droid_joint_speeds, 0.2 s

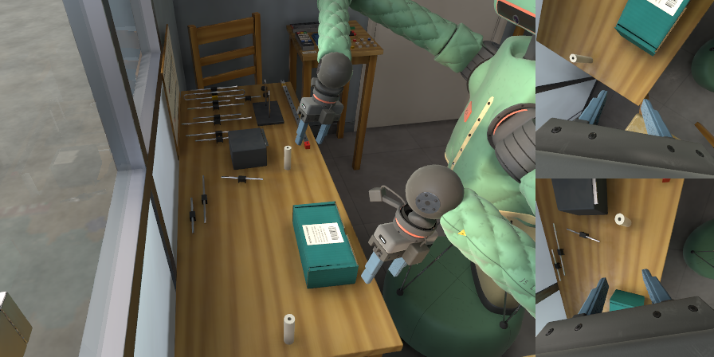R joints 115 14 -98 112 -84 77 -27, 613 180 952, 25 8 -97, -79 -56 -25, 59. L joints 125 108 -97 133 89 -105 -31, 432 612 952, 25 7 -97, -79 -56 -25, 60. Torso joints 463. Camera 549 1138 1601, 15 -76 -64, -98 -17 -2

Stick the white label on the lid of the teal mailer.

done
